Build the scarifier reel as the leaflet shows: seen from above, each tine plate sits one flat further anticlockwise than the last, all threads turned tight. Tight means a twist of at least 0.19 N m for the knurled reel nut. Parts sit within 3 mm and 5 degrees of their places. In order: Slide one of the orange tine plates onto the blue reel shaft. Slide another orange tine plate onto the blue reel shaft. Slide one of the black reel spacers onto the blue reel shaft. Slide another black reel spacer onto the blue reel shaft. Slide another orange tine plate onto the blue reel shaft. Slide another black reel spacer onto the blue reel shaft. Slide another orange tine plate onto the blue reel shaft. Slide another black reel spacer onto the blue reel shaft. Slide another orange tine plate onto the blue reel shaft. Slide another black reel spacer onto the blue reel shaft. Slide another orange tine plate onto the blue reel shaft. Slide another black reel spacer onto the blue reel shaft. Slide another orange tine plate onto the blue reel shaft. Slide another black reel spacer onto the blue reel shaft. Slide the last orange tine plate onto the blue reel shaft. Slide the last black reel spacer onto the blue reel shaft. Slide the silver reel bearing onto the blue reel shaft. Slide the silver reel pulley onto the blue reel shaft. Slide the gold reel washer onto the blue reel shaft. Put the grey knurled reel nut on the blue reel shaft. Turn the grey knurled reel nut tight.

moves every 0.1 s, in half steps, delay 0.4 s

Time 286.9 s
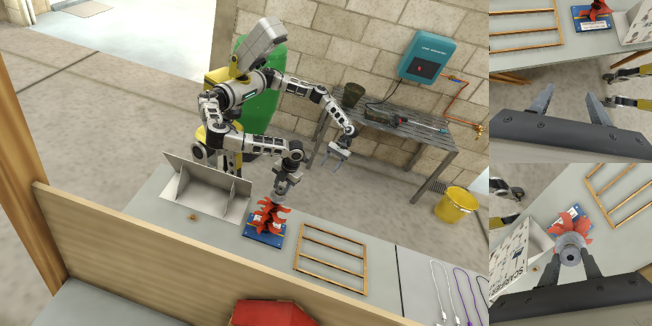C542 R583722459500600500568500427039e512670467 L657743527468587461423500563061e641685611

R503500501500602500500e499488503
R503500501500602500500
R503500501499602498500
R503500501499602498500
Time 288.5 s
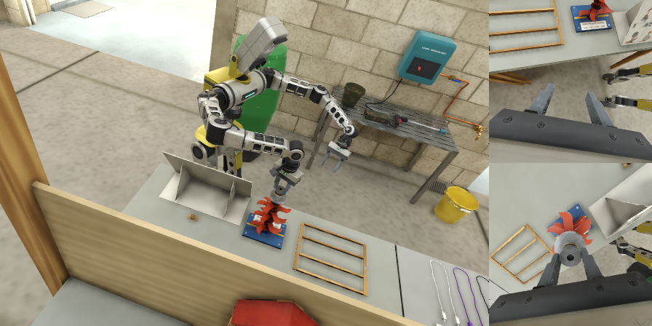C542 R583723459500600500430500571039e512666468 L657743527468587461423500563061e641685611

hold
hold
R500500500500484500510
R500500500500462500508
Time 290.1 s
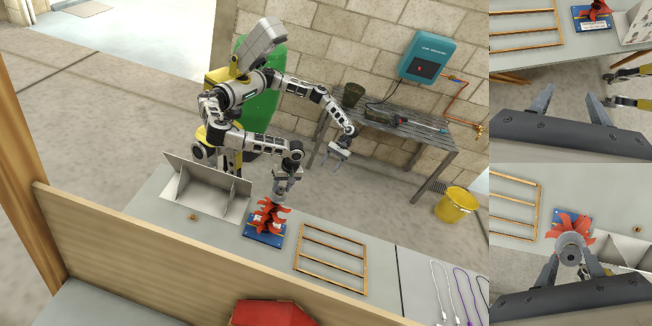C542 R583723459500600500404500472047e512667468 L657743527468587461423500563061e641685611

R500500500500392500500e498496501
R500500500500392500500
R502498499500392500500
R500500500500392500500
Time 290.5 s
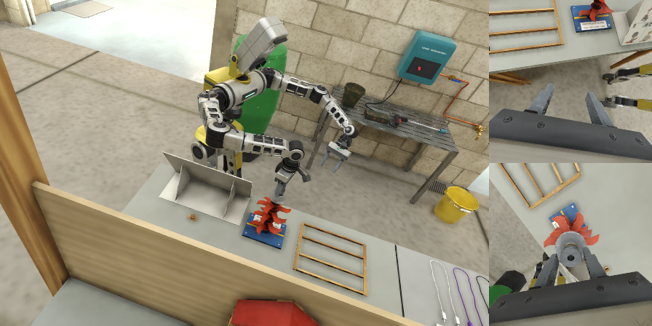C542 R583723459500600500455500411047e512669468 L657743527468587461423500564061e641685611

R500500500500392500500
R500502500500392500500
R500500500500394500500
R500500500500394500500
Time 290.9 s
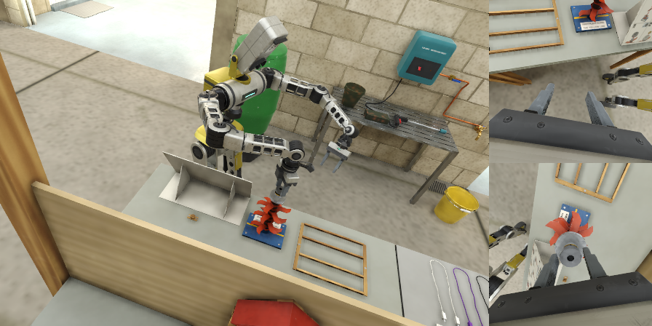C542 R584723459500600500535500406047e512669468 L657743527468587461423500564061e641685611

R500500500500392500500e500500500
R500500500500392500500
R500500500500392500500
R500500500500392500500
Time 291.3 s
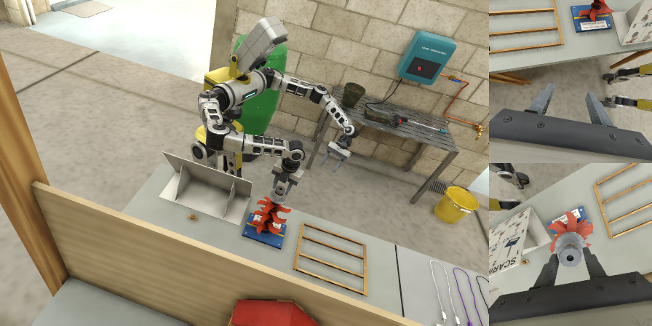C542 R584723459500600500592500461047e512671467 L657743527468587461423500564061e641685611

R500500500500392500500
R500500500500400500500
R500500500500438500500
hold
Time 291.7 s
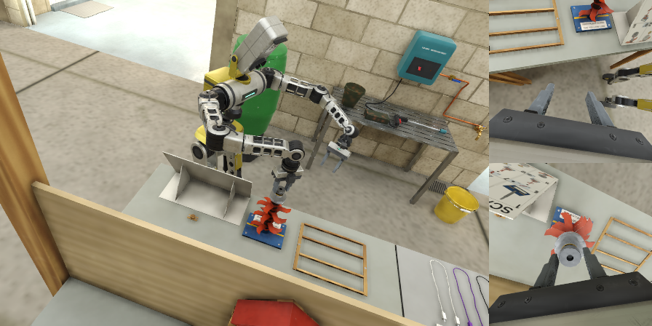C542 R584723459500600500591500541047e512672467 L657743527468587461423500563061e641685611

hold
R500500500500500500500
hold
R500500500500502500460
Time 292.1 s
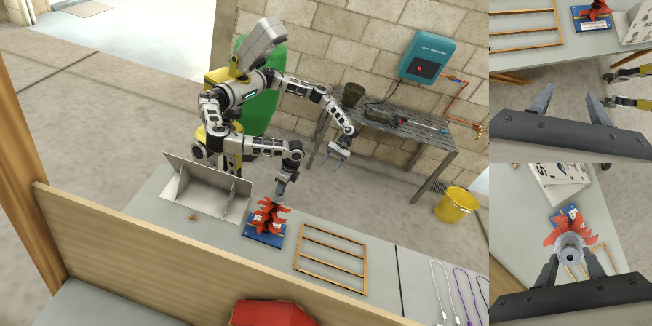C542 R584723459500600500553500585047e512673467 L657743527468587461423500563061e641685611

R500500500500508500460e498492501
R500500500500518500460
R501500502500550500490
R501500502500584500490
R501500502500598500490
R501500502500602500500
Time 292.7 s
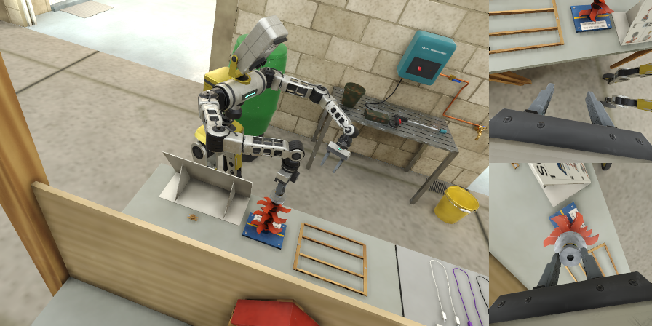C542 R583723459500600500555500583039e512672467 L657743527468587461423500564061e641685611

R501500502500602500500
R501500502500602500500e498492501
R501500502500602500500
R501500502500602500500
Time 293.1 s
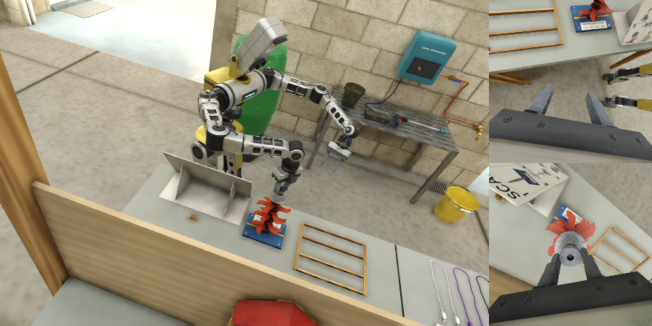C542 R583723459500600500590500543039e512672467 L657743527468587461423500564061e641685611

R501500502500602500500
R501500502500602500500
R501500502500600500500e501492502
R503500501500600500500
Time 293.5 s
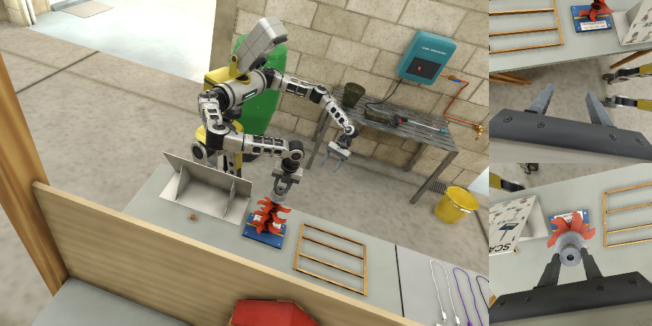C542 R583723459500600500594500467039e512671467 L657743527468587461423500564061e641685611

R503500501500602500500
R503500501500602500500
R503500501500602500500
R503500501499602498500e498490501
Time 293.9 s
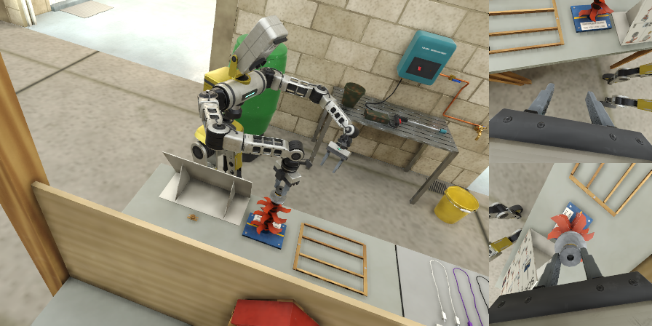C542 R583723459500600500544500410039e512670467 L657743527468587461423500563061e641685611

R503500501499602498500
R503500501500602500500
R502500499500602500500
R502500499500602500500
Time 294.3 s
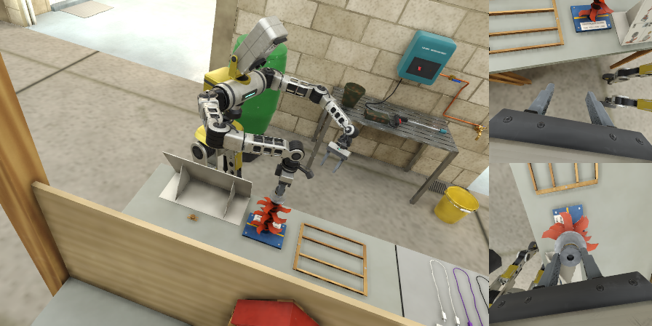C542 R583723459499600500469500405039e512669468 L657743527468587461423500564061e641685611

R502500499499602498500
R502500499499602498500e501490502
R502500499500602500500
R502500499500602500500
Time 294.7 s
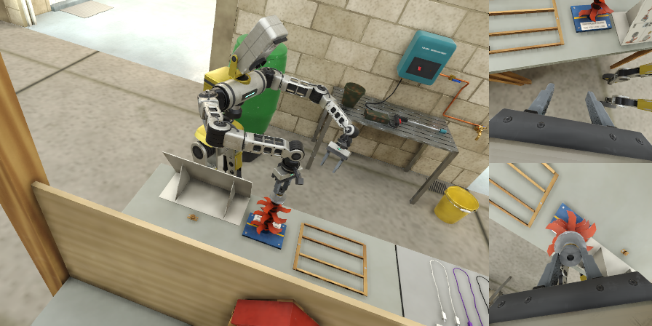C542 R583723459500600500411500454039e512668468 L657743527468587461423500563061e641685611

R502500499500602500500
R500500500500602500500
R500500500500602500500
R500500500500594500500e502486503
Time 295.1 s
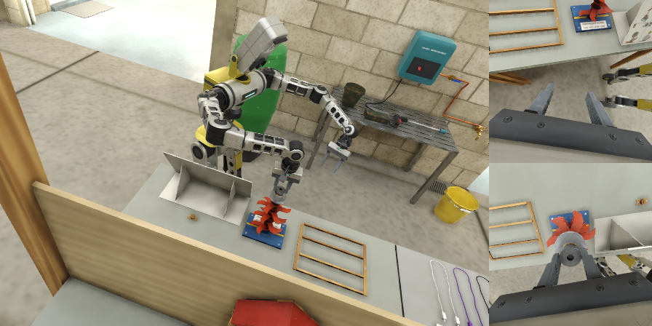C542 R583723459500600500404500530039e512666468 L657743527468587461423500564061e641685611

R500500500500558500500
R500500500500520500500
hold
hold
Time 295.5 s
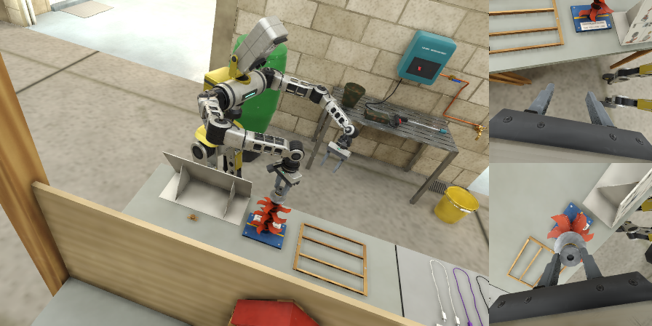C542 R583723459500600500453500588039e512666468 L657743527468587461423500564061e641685611

R500500500500484500510
R500500500500462500508
R500500500500432500500
R500500500500406500500
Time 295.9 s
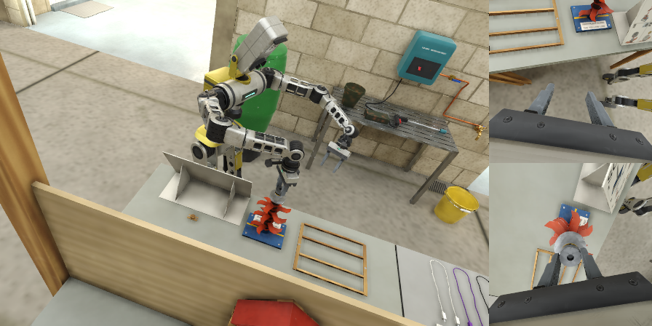C542 R583723459500600500477500597039e512664469 L657743527468587461423500564061e641685611

R500500500500396500500
R500500500500392500500
R500500500500392500500
R500500500500392500500
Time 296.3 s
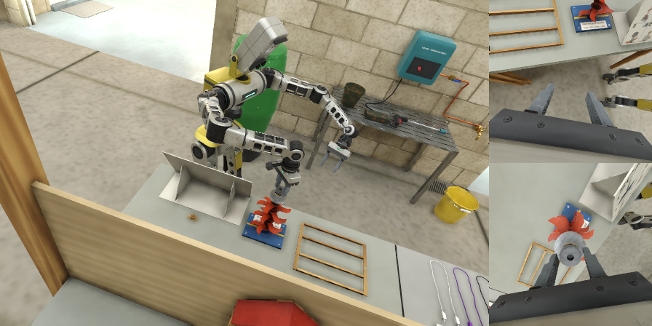C542 R584723459500600500450500586047e512665468 L657743527468587461423500564061e641685611

R500500500500392500500
R500500500500392500500e500500500
R500502500500392500500
R500500500500392500500
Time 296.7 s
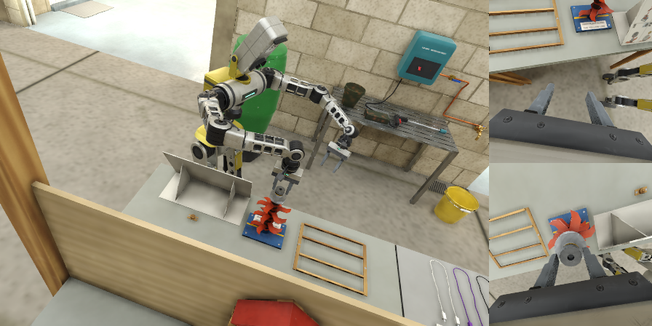C542 R584723459500600500403500523047e512667468 L657743527468587461423500564061e641685611

R500500500500394500500
R500500500500394500500
R500500500500392500500
R500500500500392500500
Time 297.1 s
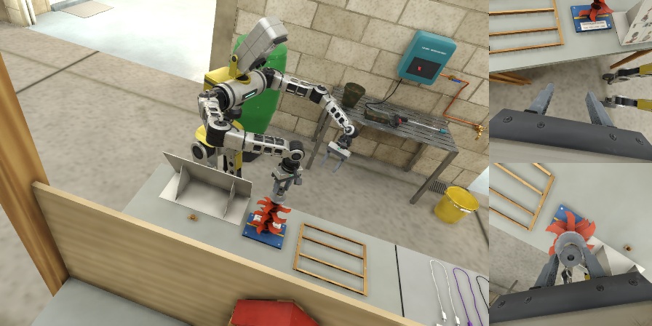C542 R584723459500600500417500444047e512668468 L657743527468587461423500564061e641685611

R500500500500392500500e500500500
R500500500500392500500
R500500500500392500500
R500500500500392500500
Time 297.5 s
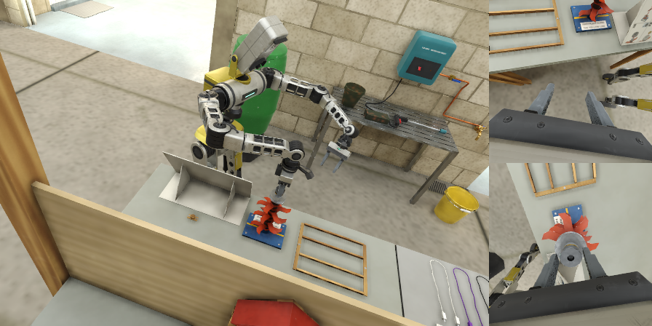C542 R584723459500600500484500401047e512670467 L657743527468587461423500563061e641685611

R500500500500392500500
R500500500500392500500
R500500500500392500500e500498500
R500500500500394500500
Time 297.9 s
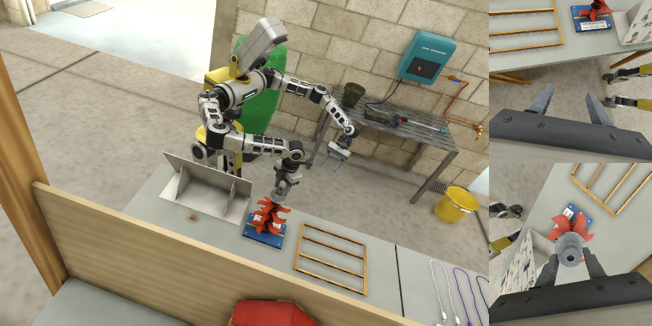C542 R583723459500600500562500421047e512670467 L657743527468587461423500564061e641685611

R500500500500394500500
R500500500501392502500
R500500500500392500500
R500500500500400500500
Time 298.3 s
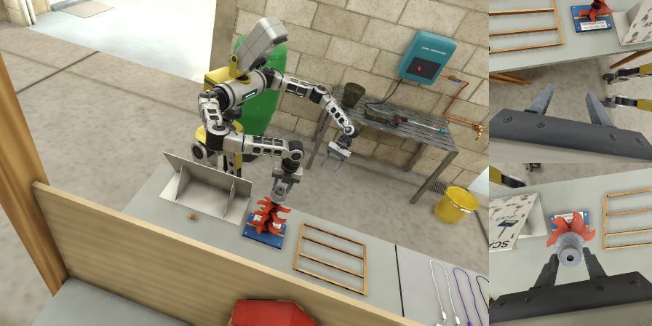C542 R583723459500600500600500492047e512671467 L657743527468587461423500564061e641685611

R500500500500438500500
R500500500500478500500
hold
hold
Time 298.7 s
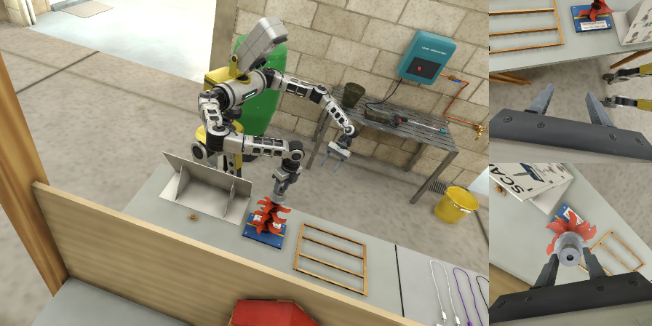C542 R584723459500600500574500567047e512672467 L657743527468587461423500563061e641685611

R500500500500508500460
R500500500500520500460
R500500500500554500460
R501500502500588500490e501490502
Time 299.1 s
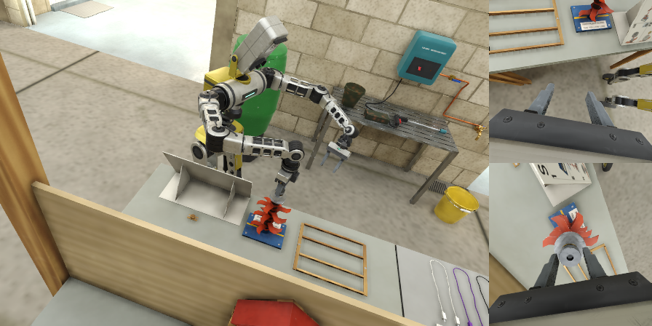C542 R584723459500600500552500585047e512673467 L657743527468587461423500564061e641685611

R501500502500602500490
R501500502500604500490
R501500502500604500500
R501500502500606500500
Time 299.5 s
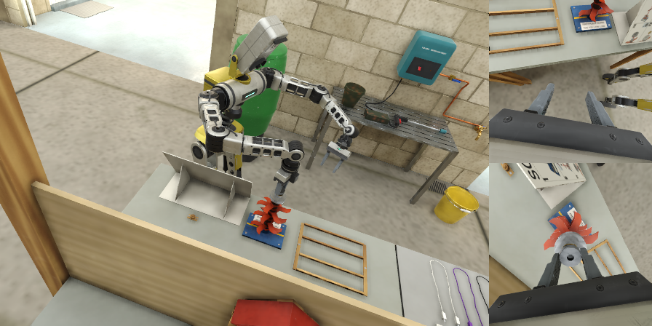C542 R583723459500600500569500573038e512673467 L657743527468587461423500564061e641685611

R500500500500606500490
R500500500500604500490e498492501
R500500500500604500490
R500500500500606500500
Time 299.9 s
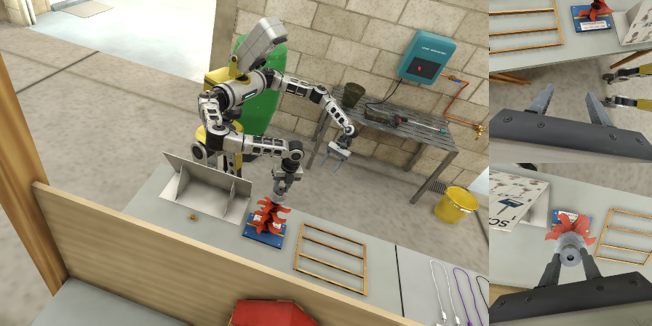C542 R583723459500600500600500503037e512671467 L657743527468587461423500564061e641685611

R501500502500606500500
R501500502500606500500
R500500500500606500500e501490502
R500500500500604500500
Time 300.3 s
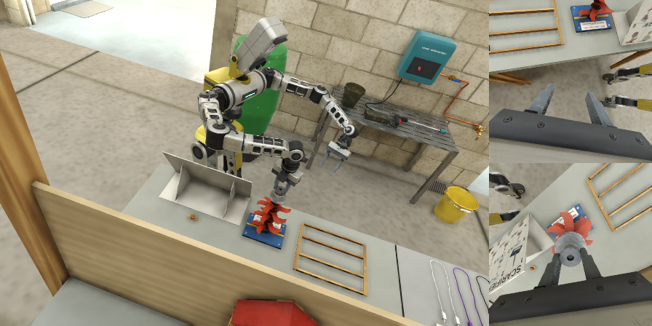C542 R583723459500600500572500430037e512670467 L657743527468587461423500563061e641685611

R500500500500604500500
R501500502500606500500
R501500502500606500500
R501500502500604500500
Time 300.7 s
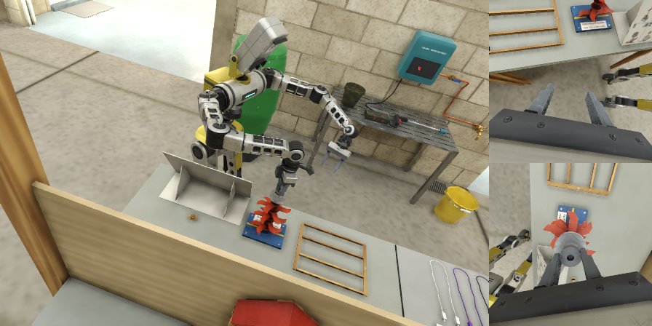C542 R583723459500600500499500400037e512669468 L657743527468587461423500563061e641685611

R501500502500604500500
R501500502500606500500e499486503
R501500502500606500500
R501500502500606500500
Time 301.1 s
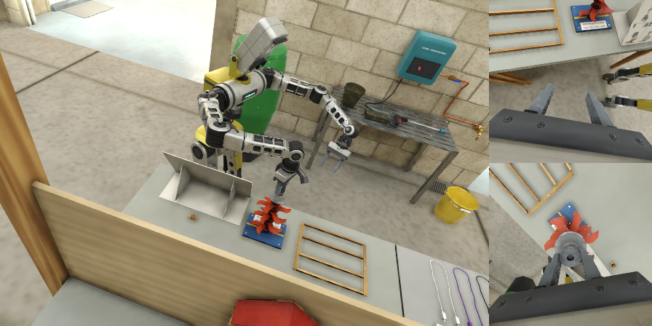C542 R583723459500600500427500431037e512669468 L657743527468587461423500564061e641685611

R501500502500606500500
R501500502500598500500
R501500502500560500500
R501500502500522500500
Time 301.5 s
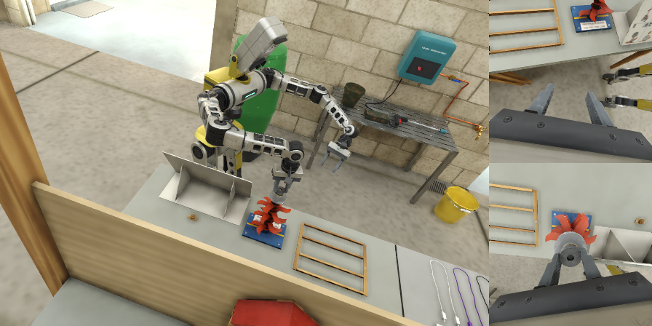C542 R583723459500600500400500504037e512667468 L657743527468587461423500564061e641685611

hold
hold
R501500502500540500500
R501500502500572500500
